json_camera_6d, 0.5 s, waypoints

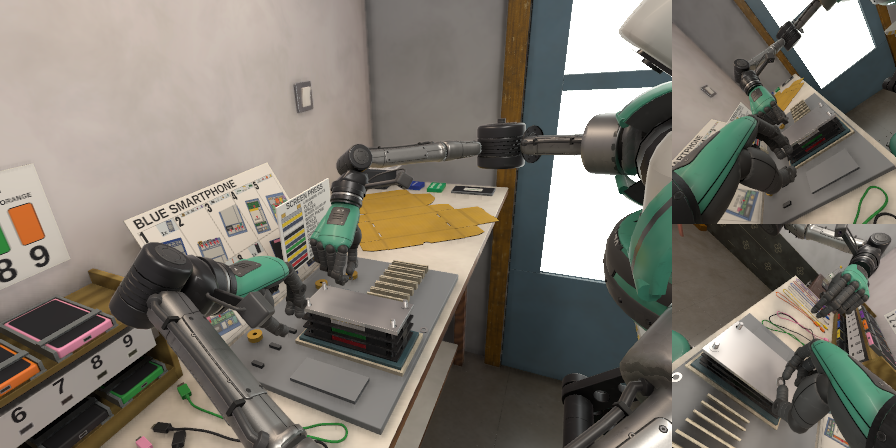R 18 103 725, 7 93 36, -40 36 -84, 2, tips 18 34 106, 18 58 108, 6 44 67, -10 42 60, -22 41 54. L -67 132 554, 25 73 64, -43 67 -60, 17, tips 15 -31 125, 23 -63 125, 6 -63 125, -10 -41 66, -21 -39 59. Base. Camera 494, -9 -92 -38
{"right": {"position": [0.018, 0.103, 0.725], "rotation": [0.913, 0.089, -0.399, -0.403, 0.356, -0.843], "gripper": 0.002, "thumb": [0.018, 0.034, 0.106], "index": [0.018, 0.058, 0.108], "middle": [0.006, 0.044, 0.067], "ring": [-0.010, 0.042, 0.060], "little": [-0.022, 0.041, 0.054]}, "left": {"position": [-0.067, 0.132, 0.554], "rotation": [0.869, 0.123, -0.480, -0.429, 0.672, -0.604], "gripper": 0.017, "thumb": [0.015, -0.031, 0.125], "index": [0.023, -0.063, 0.125], "middle": [0.006, -0.063, 0.125], "ring": [-0.010, -0.041, 0.066], "little": [-0.021, -0.039, 0.059]}, "base": [0.000, 0.000, 0.000]}

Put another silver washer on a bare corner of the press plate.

{"right": {"position": [0.082, 0.139, 0.637], "rotation": [0.944, 0.050, -0.327, -0.322, 0.365, -0.874], "gripper": 0.000, "thumb": [0.018, 0.036, 0.106], "index": [0.019, 0.055, 0.106], "middle": [0.006, 0.045, 0.065], "ring": [-0.010, 0.043, 0.058], "little": [-0.022, 0.042, 0.052]}, "left": {"position": [-0.067, 0.132, 0.555], "rotation": [0.869, 0.123, -0.480, -0.429, 0.672, -0.604], "gripper": 0.017, "thumb": [0.015, -0.031, 0.125], "index": [0.023, -0.063, 0.125], "middle": [0.006, -0.062, 0.125], "ring": [-0.010, -0.040, 0.065], "little": [-0.022, -0.040, 0.059]}, "base": [0.000, 0.000, 0.000]}
